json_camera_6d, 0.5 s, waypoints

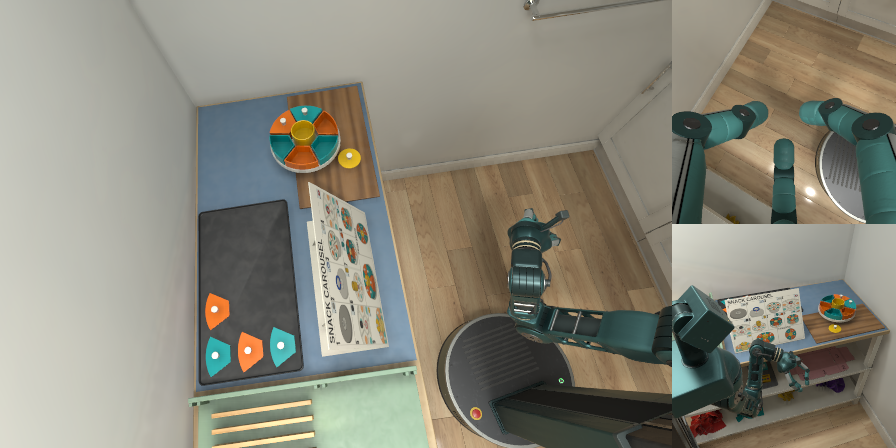R 529 17 978, 58 -16 80, 21 98 4, 31, tips 0 -24 153, 20 12 153, -20 12 152. Base. Camera 1117, -6 -37 -93
{"arm": {"position": [0.529, 0.017, 0.978], "rotation": [0.784, -0.146, -0.603, 0.214, 0.976, 0.042], "gripper": 0.031, "thumb": [0.000, -0.024, 0.153], "index": [0.020, 0.012, 0.153], "middle": [-0.020, 0.012, 0.152]}, "base": [0.000, 0.000, 0.000]}

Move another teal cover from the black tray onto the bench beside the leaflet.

{"arm": {"position": [0.528, 0.017, 0.977], "rotation": [0.784, -0.146, -0.603, 0.214, 0.976, 0.042], "gripper": 0.031, "thumb": [0.000, -0.024, 0.153], "index": [0.020, 0.012, 0.153], "middle": [-0.020, 0.012, 0.152]}, "base": [0.000, 0.000, 0.234]}
